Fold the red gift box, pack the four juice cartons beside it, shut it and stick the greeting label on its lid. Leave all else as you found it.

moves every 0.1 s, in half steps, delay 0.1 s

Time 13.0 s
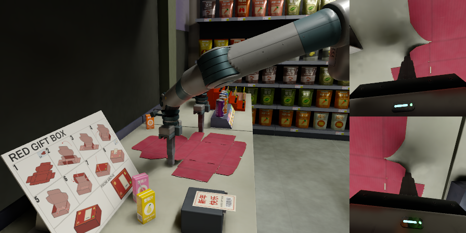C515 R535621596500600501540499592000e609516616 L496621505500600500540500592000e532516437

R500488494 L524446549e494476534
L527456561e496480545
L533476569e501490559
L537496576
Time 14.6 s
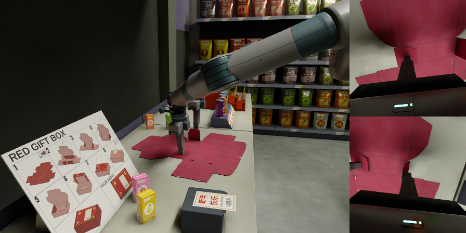C515 R527613575498600496540504592000e601514608 L507623531507598516539483590000e536522450

R489560469481500509500
R494540486
hold
R502502501502500501500 L503504497
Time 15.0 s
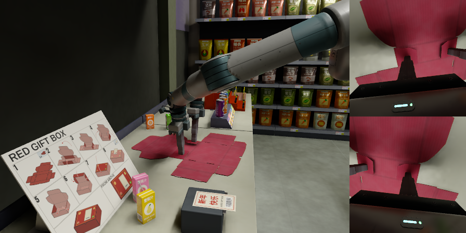C515 R524623569494599485540517590000e602522604 L507623531507599516539483590000e536522450

R509472518509500497500 L497474482491500503500
R519440539519500491500 L488440458481500509500e479450493
R534424571526500489500 L475426427474500511500e474432477
R550432587524500491500 L470432403476500511500e475438461
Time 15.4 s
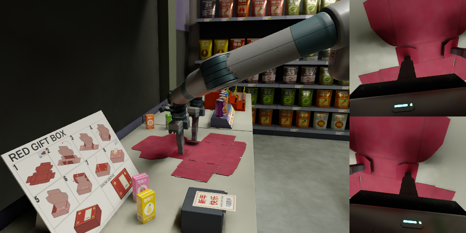C515 R524620571495599489540512591000e602519606 L506620529505599512540487591000e535519449

R573462588517500493500 L485462386483500507500e482462436
R589486572 L508484385
R606502537 L547502397
R618506503 L577506413
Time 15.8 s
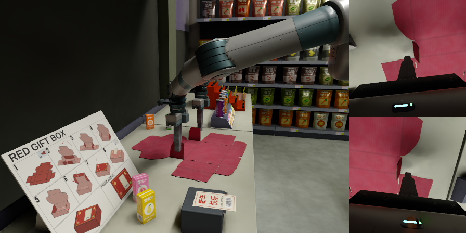C515 R534612585499600500540500592000e607511616 L503612512500600501540499592000e531510438

R625506480 L600508422e505498416
R628506473 L607506426
R628506471 L609506427
R627508470e557502539 L609506427
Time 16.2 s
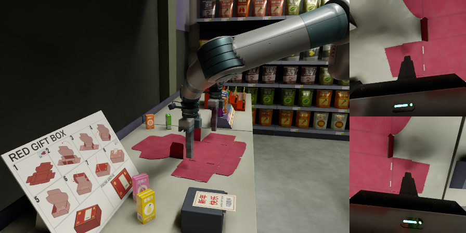C515 R554613584499600500540500592000e620510627 L517613498499600501540500592000e532510422

R628508471 L609508427
R624512472 L606512430
R608532475 L592532439e519522453
R586550481 L576550450
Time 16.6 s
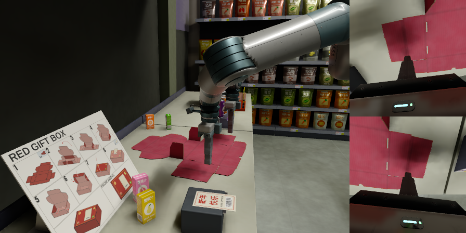C515 R575615579499600500540500592000e630511634 L534615486499600501540500592000e535511409

R554546488 L547544471
L524526484
hold
hold
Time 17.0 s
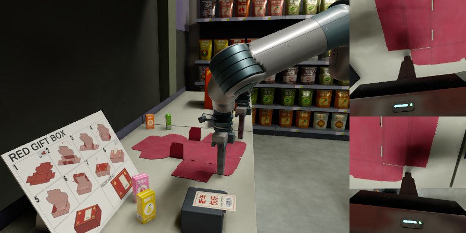C515 R586621577500600500540500592000e635516635 L544621480500600501540500592000e537515404

hold
hold
R501504496 L501506498
R500512494 L501512498
R499516491 L501516498
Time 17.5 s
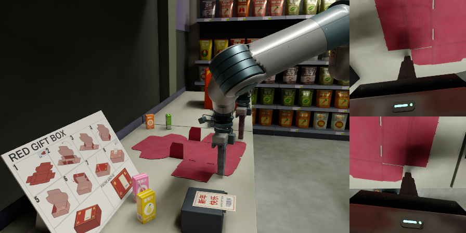C515 R586622577500600500540500592000e635516635 L544622480500600500540500592000e537515404

R500516494 L502514501
R499510489 L505510506
R496504486 L507504513
R496496486 L508496513
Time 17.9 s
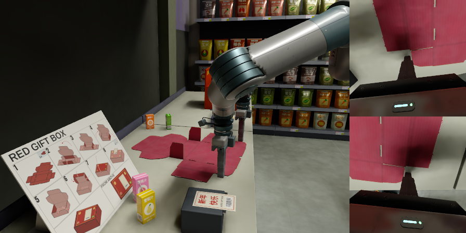C515 R586625575500600500540500592000e634518634 L544625480500600500540500592000e538517405

R495490488 L507490513
R497476491 L505478510500500500500
R496462486 L507462513
R495454482 L509454518
